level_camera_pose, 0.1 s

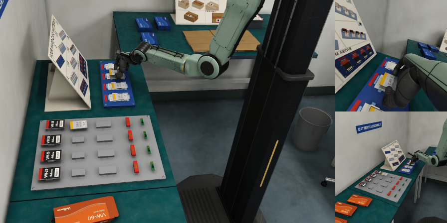R -174 889 1502, -41 91 0, -19 -9 98, 25, tips 23 25 129, 22 87 130, 8 53 80, -13 50 71. Base. Camera 911, 6 59 81, 100 -9 0
R456722625459591500481491598025t500500500i500500500m500500500r500500500 B500500500

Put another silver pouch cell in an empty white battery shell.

R456723626456590500481490598010t499502499i500496499
